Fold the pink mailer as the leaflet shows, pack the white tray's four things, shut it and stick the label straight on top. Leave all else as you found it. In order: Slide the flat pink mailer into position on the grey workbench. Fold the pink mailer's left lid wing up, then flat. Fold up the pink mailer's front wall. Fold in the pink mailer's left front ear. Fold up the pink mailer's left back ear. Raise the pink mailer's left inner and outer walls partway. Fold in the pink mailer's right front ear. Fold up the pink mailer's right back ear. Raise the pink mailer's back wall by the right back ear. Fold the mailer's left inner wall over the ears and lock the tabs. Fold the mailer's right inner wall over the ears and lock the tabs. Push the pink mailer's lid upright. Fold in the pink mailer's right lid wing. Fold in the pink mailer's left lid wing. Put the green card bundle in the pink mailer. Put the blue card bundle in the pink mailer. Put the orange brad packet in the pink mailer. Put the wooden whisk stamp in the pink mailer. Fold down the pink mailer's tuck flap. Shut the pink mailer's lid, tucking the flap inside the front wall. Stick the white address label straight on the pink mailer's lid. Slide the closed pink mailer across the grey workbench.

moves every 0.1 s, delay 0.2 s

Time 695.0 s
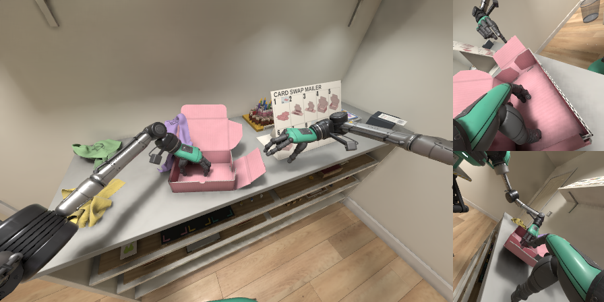C541 R549596353450586493414450488096t515487623i524603625m507607625r490540566l479539560e605541285 L470618350500600500401500490067t515494624i524412625m506412625r490459564l479461558e415574274 E494533

hold
L498500500t500495500i500504500m500505500
L496500500t500495500i500506500
L494500500i500506500m500505500
L494501499t500496500i500505500m500505500
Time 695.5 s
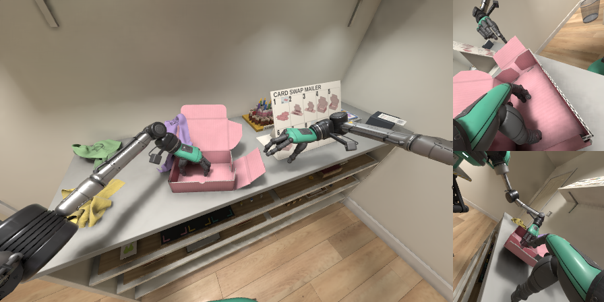C541 R549596353450586493414450488096t515487623i524603625m507607625r490540566l479539560e605541285 L470618350500600500401500490064t515493624i524414625m506414626r490459566l478461559e414574274 E494533

L496503499t501500500i500501500m500501500
L498507499t501489499i499506500m500506499r500500499l500500499
L499510500t502476496i499512498m500512497r500500497l500500497
L499513500t502473495i499514498m500514497l501500497
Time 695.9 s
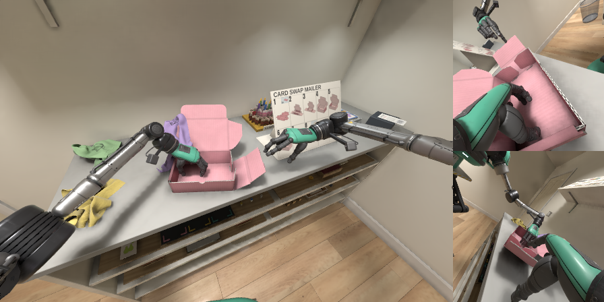C541 R549596353450586493414450488096t515487623i524603625m507607625r490540566l479539560e605541285 L468618350500600501401500490056t515489624i524419625m506418625r490459566l478461559e414574274 E494533

L498515500t501483497i499510499m500506499r500500497
Lt499501501i500503501m500498501r500500497l501499498
Lt498521504i500495502m500490503r500500502l500500502
Lt499520503i500493502m500490502r500500502l500501503
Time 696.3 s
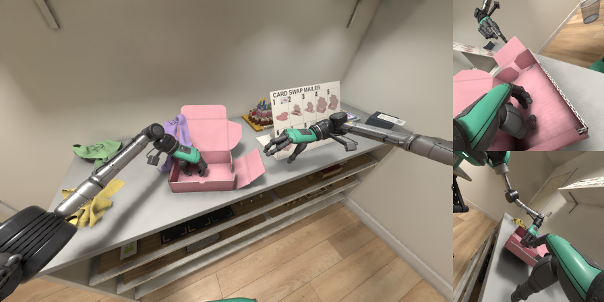C541 R549596353450586493414450488096t515487623i524603625m507607625r490540566l479539560e604542286 L468619351502600501401502490022t517465621i524426624m506430623r490459563l479460556e414575274 E494533

Lt499522503i500492502
Rt500501500i500501500m500498500 Lt499521502i500492501m500495501r500500502l500500502
Rt500507501i500495500m500493500 Lt499521501i500492501m500496500
Rt500512501i500489500m500488500 Lt499522501i500491501
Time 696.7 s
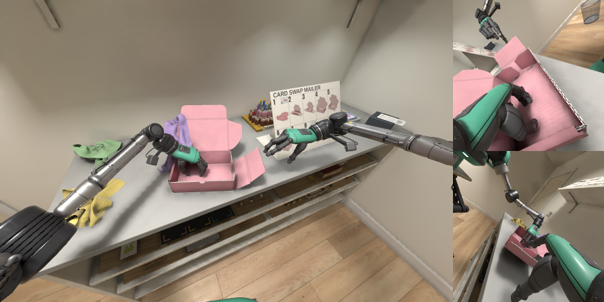C541 R549596353450586493414450488096t515488623i524603625m507607625r490540566l479539560e604542286 L468619351502600501401502490039t516476623i524424625m506421625r491460564l479461559e414574274 E494533

Rt500515501i500489500m500487500 Lt499521500i500490500
Rt499513500i500490499m500487500 Lt499517500i500489500m500501500
Rt499513500i500489500m500488500
Rt500507500i500488500m500488500 Li500490501
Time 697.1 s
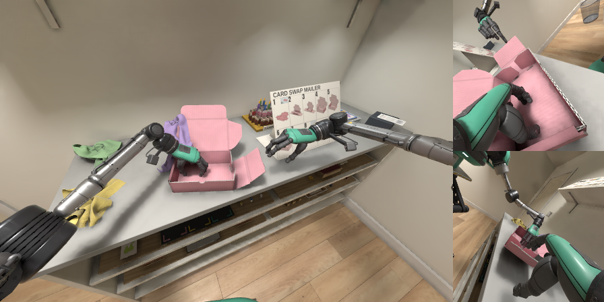C541 R549596353450586493414450488075t515502624i523591625m507593625r490540566l479539560e604542286 L468619351501600501401501490052t516487624i524423625m506418625r491460566l479461560e414574275 E494533

Rt500506500i500494500m500495500 L497515499t498511500i500490501m500502501
Rt500504500i500496500m500495500 Lt499504500
Rt500504500 Lt499499500m500503500
Rt500501500m500499500 Lt499496500
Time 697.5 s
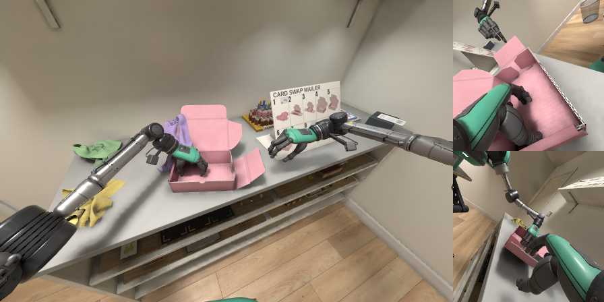C541 R549596353450586493414450488053t515512624i523579625m507581625r490540566l479539560e605542286 L468619351502600501401502490065t514499624i523420625m506418625r491460566l479461560e414574274 E494533

Rt501512499i500493499m500494499r500500498l500500499 Lt500494500m500504500
Rt500501500i500499500m500499500r500500501l501500500 Lt500492500
Ri500502500r500500501 Lt500490500
Rl500500501 Lt500489500i501492500
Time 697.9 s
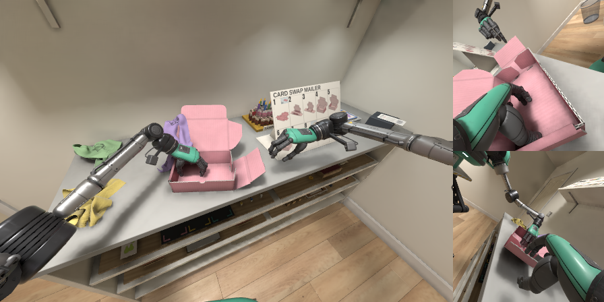C541 R549596353450586493414450488040t515520624i523574625m506576625r490540565l478539559e605542286 L468619351502600501401502490063t514498624i523419626m506420625r491460566l479461560e414574274 E494533

Lt500488500
Lt501487500
R496509500499500501500 Lt501486500m499501500
R490520498499500502500 Lt501485500i501494500
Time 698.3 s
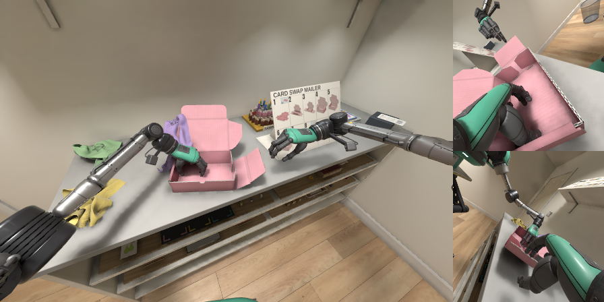C541 R549596353450586493414450488047t515516624i523578625m507577625r490540566l478539560e605542286 L468619351501600501401501490060t514494624i524418625m507420625r491460566l479461560e414574274 E494533

R484526498499500503500 Lt501485500
R481525500 Lt501485500i500495500
R478515500e494502504 Li500496501
R473501500500501499500 Lt501486499
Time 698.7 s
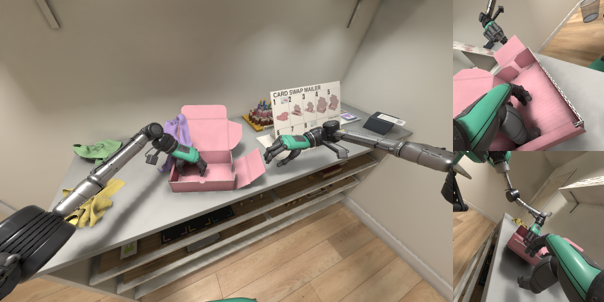C541 R543604352448585492416447488047t515516624i523578625m507577625r490540566l478539560e602546287 L467619351500600501401500490056t514489625i524417625m506420625r491460566l479461560e414574274 E494533

R468490499500500498500 Li500497500
R465483499500500497500m500501501 Lt502489499i500497500m501499500
R462483500500500496500m500501501
R461487500501500495500
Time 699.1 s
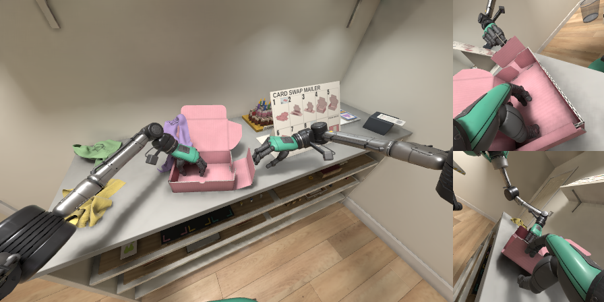C541 R531601351449586493415448489047t515516624i523578625m506578625r490540566l478539560e601543289 L467619351500600501401500490050t514484624i524417625m506421625r491460566l479461560e414574275 E494533

R460493499501500493500 Lt502492499i500499500m500499500
R460497500501500491500 Li500499501
R462503500501500488500 Lt502493500i500500501m500498501
R467508500502500484500
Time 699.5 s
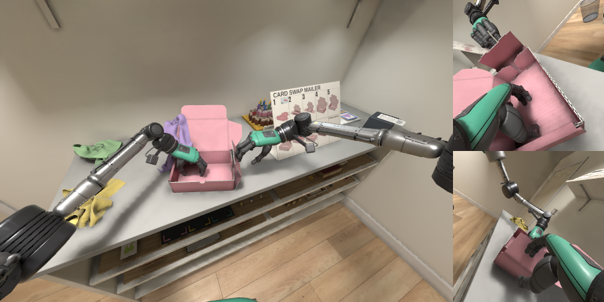C541 R515597350458590494410457488047t515516624i523578625m506578626r490540566l478539560e597538292 L467619351500600501401500490050t515484624i524418625m506420625r491460566l479461560e414574275 E494533

R474510502503500484500 Lt502495500
R480510505502500486500 Li499500500m500499500
R484512506502501486500m500504500e474482512 Lt502496500
R486512507502501485500e472481511
